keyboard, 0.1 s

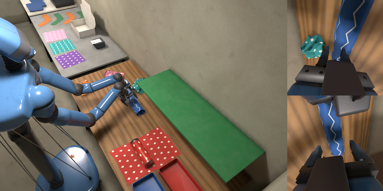R -77 1222 1130, 37 90 23, 77 -44 47, 93. L -104 1251 1266, 35 91 22, -77 42 -48, 39. Base. Camera 1348, 1 72 70, 100 -2 0

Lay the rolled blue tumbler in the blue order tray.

R> d1 r1 w1 l1 L> d6 w3
